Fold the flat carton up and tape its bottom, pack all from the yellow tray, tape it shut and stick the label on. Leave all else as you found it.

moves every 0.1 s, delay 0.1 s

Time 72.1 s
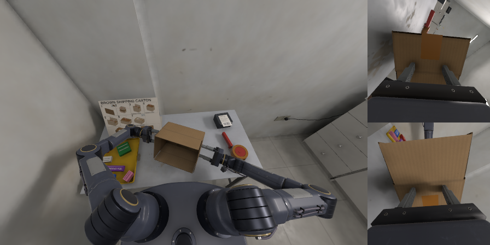C552 R527683334408504540515411544069e631642264 L463683355597505476515412544071e391640304

R490502498472503506500 L499502495474496512500
R490503497471503507500 L499503495474497512500
R490505497472502506500 L500505495474498512500
R490508497471501507500 L500508495474498512500
R490512497472500507500 L499511495474499511500
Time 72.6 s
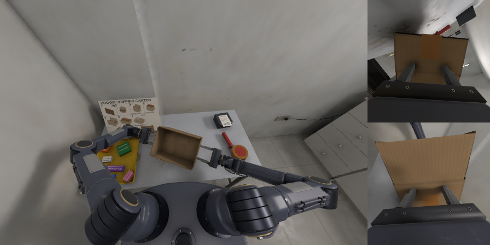C552 R525685333410514541526442577069e632636271 L461685354597514478526442578071e389631305

R490513497474500507500 L500513495475499510500
R493508498484500504500 L502508496484499506500
L504502497494500502500
R495499500499499500500
hold
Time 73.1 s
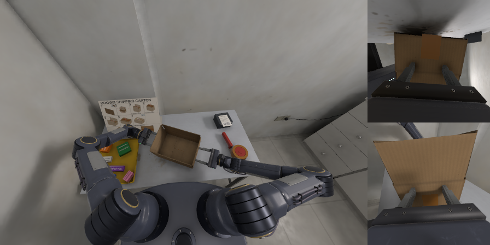C552 R523690332409520536531475592069e631632280 L458690353594520474531475592071e392628309

hold
R495507499489500504500 L505508498489500504500
R494516499479500507500 L504517497479500507500
R495518500482499506500 L504518498482500506500
R495513500491499503500 L505513497491500503500
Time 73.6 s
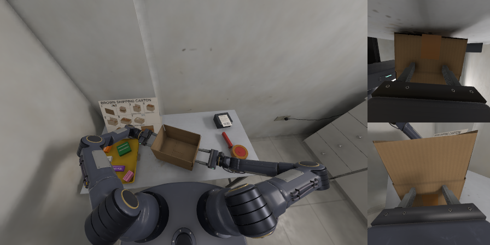C552 R522695332408521532532495595069e629631285 L458695353593521470532495595071e395630311

R495506499 L505506497
R495501499499499501500 L505502497499500500500
hold
hold
R512496495e504491494 L487497503e499504498
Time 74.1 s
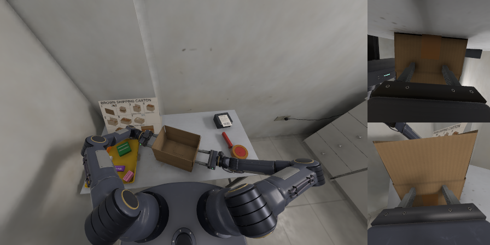C552 R522698332407521531532500595069e628632288 L458698353593521469532500595071e397633313

R525493490e508480488 L467493505500499502496e494502497
R523494491e506481492 L449493493500498510500
R508497496500500500500 L446497475501498518492
L444500465502497524500
L443501461503496528495
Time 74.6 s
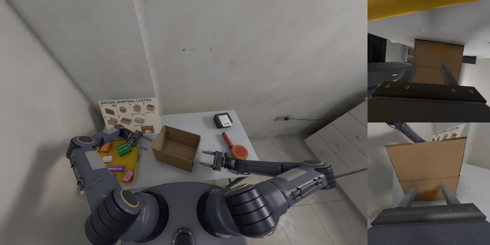C552 R530696329407521531531500595069e630626284 L438696347588537472529505596063e390625307

L446501460503496529500
L445500459504494530496e487437466
L445501460505493530500e494441465
L443501460506492531496e500444466
L443501460506491531500
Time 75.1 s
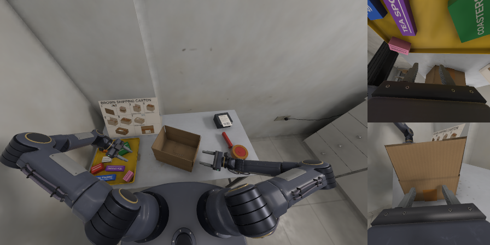C552 R530696329407521531531500595069e630626285 L408697326558580484513510599050e380591290

L444501461506491530496
R500500499 L441502461506491529500
L442503462505491526500
L442505461504493523500
L446505463502495518500
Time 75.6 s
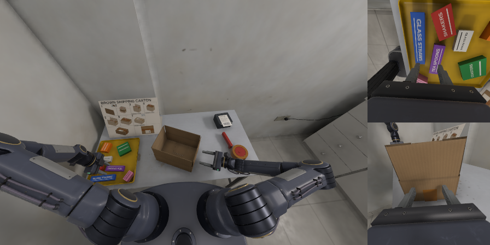C552 R530696329407521531531500595069e630626285 L378699305513599499493502600046e385570277

L466503476501497510500
L487501491500499504500
hold
hold
hold
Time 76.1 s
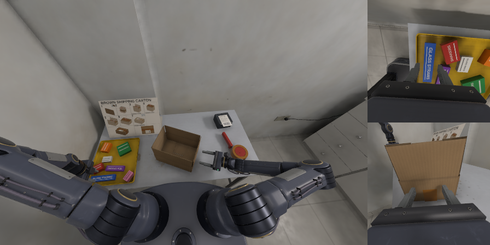C552 R530696329407521531531500595069e630626285 L366700297500600500489500599046e385568274

L501499499
L500509499
L499527500500499500500
L498538500
L499536500
L500524499
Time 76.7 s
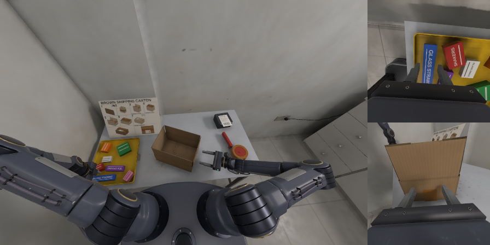C552 R530696329407521531531500595069e630626285 L366710297500600500489500599046e381576279

L501510499
L501501499
hold
L500499499500500500495
hold
hold
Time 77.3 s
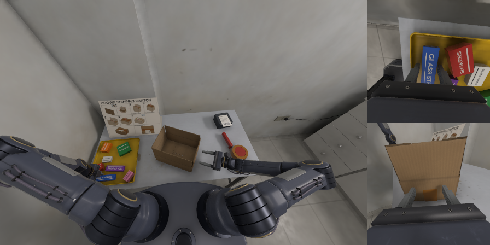C552 R530696329407521531531500595069e630626285 L366716297500600500489500599046e380582281

hold
L500500500500500500495
L500500500500500500495
L500500499500500500495
L501499499500500500495
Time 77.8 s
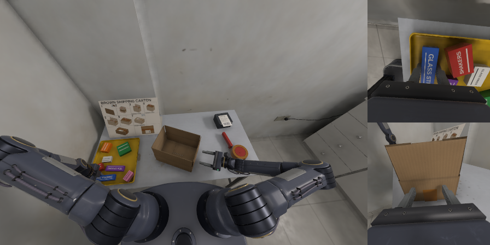C552 R530696329407521531531500595069e630626285 L366716297500600500489500599035e380582281

hold
hold
L500499499500500500495
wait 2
L500477499e504481487
L503456501501502500500e513462482
L518452506501510501500e522457490
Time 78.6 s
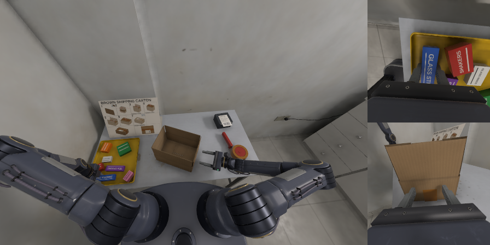C552 R530696329407521531531500595069e630626285 L366713297500600500489500599034e380579279

L536461512501519502500
L546467516501524502500
L550468518501526502500
L550470518501525502500
L550471517500524501500
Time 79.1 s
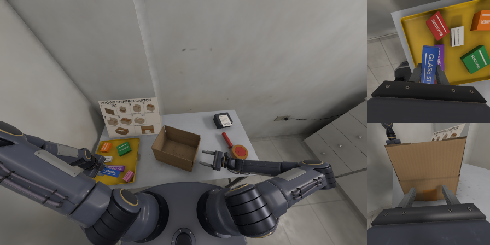C552 R530696329407521531531500595069e630626285 L384692304497600502522498598034e395559280

L552471518499524501500
L552472517499524501500
L552473517498523500500
L552474517498523499500e515489495
L552476518498523499500e511493498
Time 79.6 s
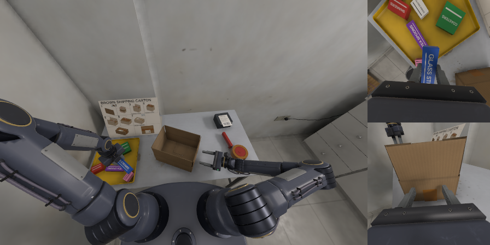C552 R530696329407521531531500595069e630626285 L408678313496600503558500581034e411547280

L554476518498524499500
L555478518497524499500
L557480518497525498500
L558483518497525498500
L556485517498524498500
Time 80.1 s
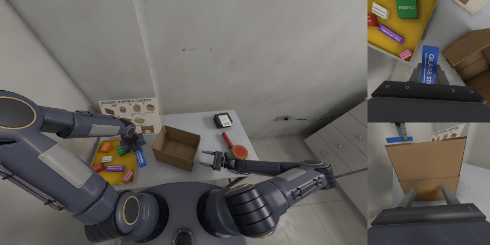C552 R530696329407521531531500595069e630626285 L439665325497600499590503545034e418544283

L557488517499524497500
L558491517499525497500
L558494517499525498500
L558497517500524498500e522516533
L559500517501523499500e526519534
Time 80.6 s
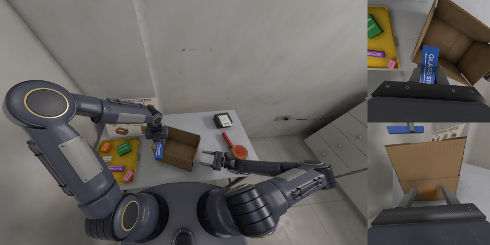C552 R530696329407521531531500595069e630626285 L470659334500600497600500501034e427548296

L559503516502521499500
L558506516502515499500
L552507514503508500500
L534505509
hold
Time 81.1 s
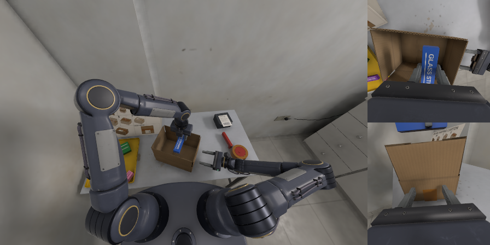C552 R529696329407521531531500595069e630626284 L498661343500600498596499470034e445558312

hold
hold
hold
hold
hold
hold
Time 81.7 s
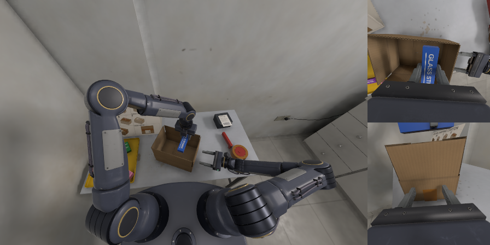C552 R529696329407521531531500595069e630626284 L503662345500600500595500469034e447559313

hold
L498519499
L498540498
L498549498
L499547499
L499547499e512528518
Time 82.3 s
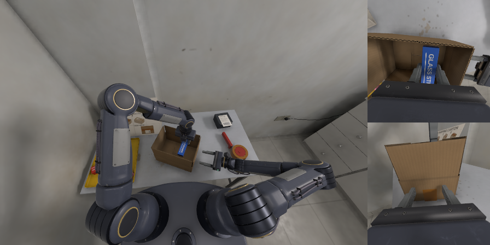C552 R529696329407521531531500595069e630626284 L503676344500600500595500469034e451565318

L499548499
L499547499
L499546499
L499539499
L499532499
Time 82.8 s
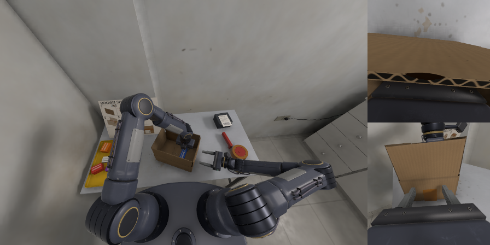C552 R529696329407521531531500595069e630626284 L503702344500600500595500469034e459581326

L499524500
L499520499500501500513
L499511499
hold
hold
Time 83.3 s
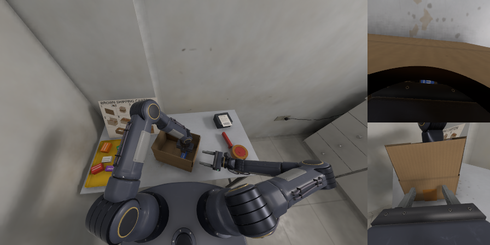C552 R529696329407521531531500595069e630626284 L503715344500600500595500468034e463590329

hold
hold
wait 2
L499485499
L499470499e488480495
L500456499e483471491
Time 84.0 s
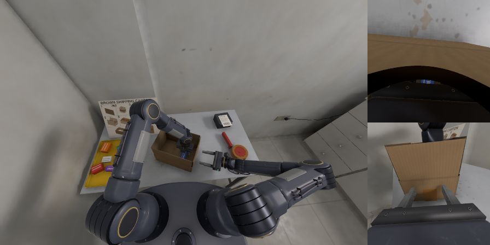C552 R529696329407521531531500595069e629626284 L503712344500600500595500468047e463588329

L499449499e481467488
L499445499
L499443499
L499443499
L497445498500501500500
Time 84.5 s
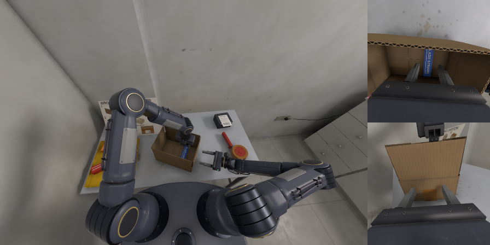C552 R529696329407521531531500595069e630626284 L503686344500600500595500468047e454571322

L484455495500510500500
L467468490500519501503
L451478487499523501500e455485480
L442483484499524501505e451486476
L437489484499522501500e452487472
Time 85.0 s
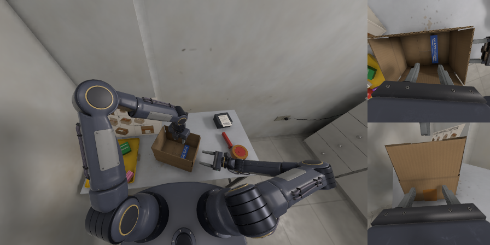C552 R529696329407521531531500595069e629626285 L491665341499600500585501448047e438557310

L437493484499520501504e457489469
L436498484499519501500e460492468
L437502484499517501500
L439508485499516501500
L439514485499515500503
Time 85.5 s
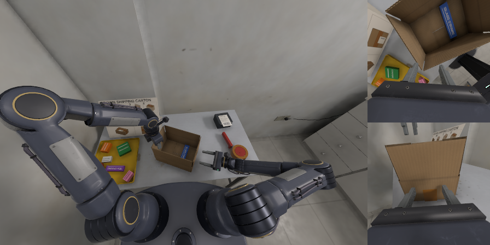C552 R530696329407521531531500595069e630626285 L458662333498600500561501421054e416551293

L439519485499514500500
L440523485499514500500
L444525486500513500500
L443529486500512500503
L446530486500512500500e474518491
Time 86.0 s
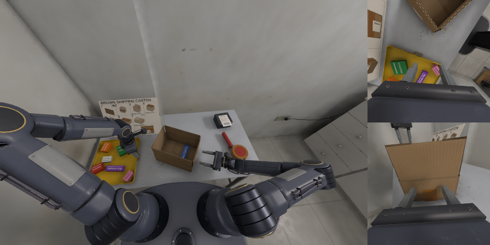C552 R530696329407521531531500595069e630626285 L430671326498600498541499409057e403553282

L446533485500512499500
L447534485501513499500
L448535486501514500500
L451535486501515500500
L454534486501516500500
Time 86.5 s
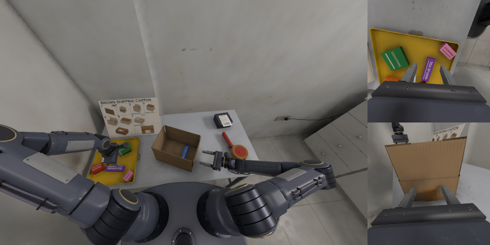C552 R530696329407521531531500595069e630626285 L399690317500600499517499401060e389565278

L471521491501511500500
L490506496
hold
hold
hold
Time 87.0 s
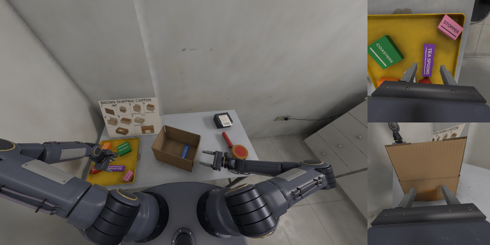C552 R530696329407521531531500595069e630626285 L387699313500600500501500400060e382573274

hold
L501499500500501500500
hold
L501499500500500500500
hold
hold
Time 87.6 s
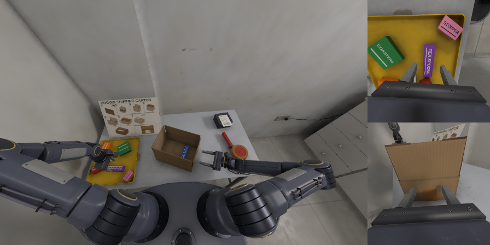C552 R530696329407521531531500595069e630626285 L387699314500600500500500400060e382573275

hold
L500518499
L501536499
L501541499
L500532499e493527514
L500518499
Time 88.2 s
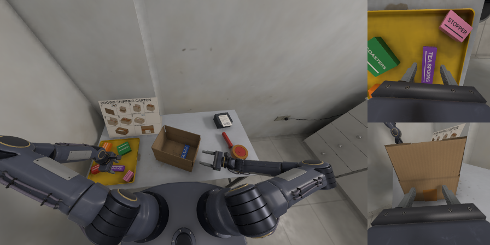C552 R530696329407521531531500595069e630626285 L387709314500600500501500400060e380581281

hold
hold
L500499500500500500495
hold
L500499499
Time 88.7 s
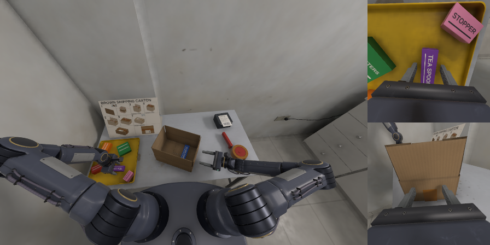C552 R530696329407521531531500595069e630626285 L387716314500600500501500400060e378586282

L501499499500500500495
hold
L500500499500500500495
hold
L500499499501500500495
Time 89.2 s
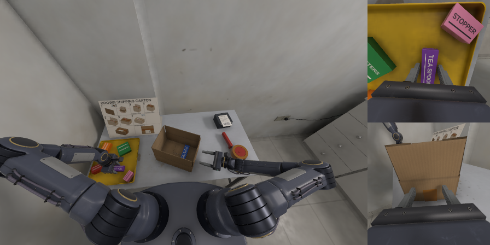C552 R530696329407521531531500595069e630626285 L387716314500600500501500400046e379586282

hold
L500499499500500500495
hold
L500500499500500500495
hold
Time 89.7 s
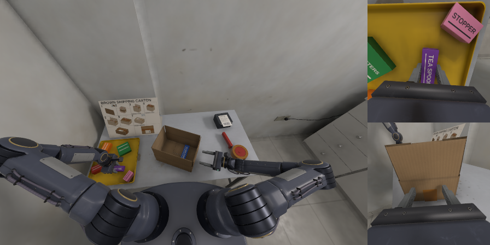C552 R530696329407521531531500595069e630626285 L387716313500600500501500400036e378586282

hold
L500500500500500500505
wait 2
L500476499
L503453500500498500500
L515444506501492501500
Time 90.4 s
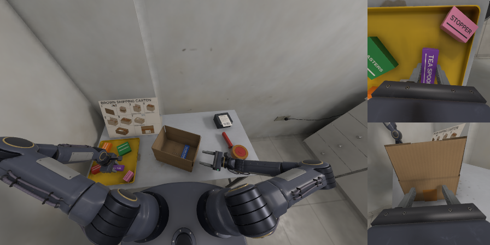C552 R530696329407521531531500595069e630626284 L387710313500600500501500400035e379583281

L531449513501485501500
L541453517501481501500
L545457518501480500500
L547459519502480500500
L549461518502481499500e524478502
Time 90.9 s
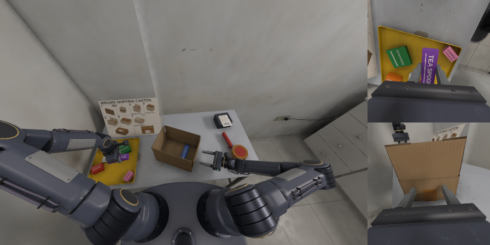C552 R530696329407521531531500595069e630626285 L405684322498600502530503405035e392561279

L551463518501482499500e522482503
L553466518500482498500
L555469519500481498500
L555472518500481498500
L558476517499482498500
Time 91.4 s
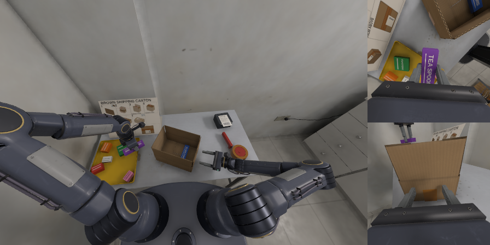C552 R530696329407521531531500595069e630626285 L433666332499600503561503421035e405552282

L559481516499482497500
L559487517499481498500
L562491517499481498500
L561496516499481499500e532510534
L560501515499481500500e536513534
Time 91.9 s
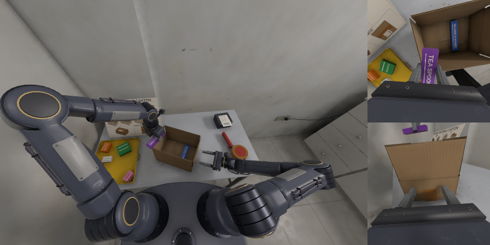C552 R529696329407521531531500595069e630626285 L465659342501600501584499446035e419551295

L561508515499482501500
L556511514500485501500
L535508508501491500500
L512502502
hold
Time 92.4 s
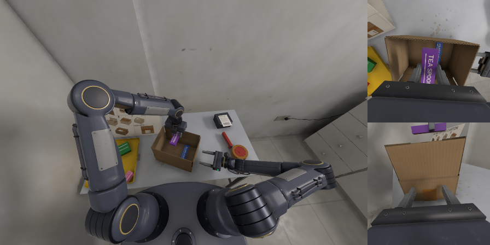C552 R529696329407521531531500595069e629626284 L490662349500600500595500469035e438558311

L497499499500500500500
hold
L499503499
L499519499
L499537499
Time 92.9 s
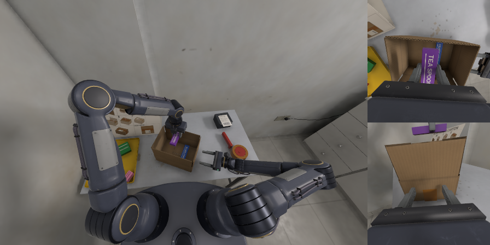C552 R529696329407521531531500595069e630626284 L490663349500600500595500469035e438558311

L499547500
L499548499e511528522
L499547499
L499548499
L499547499
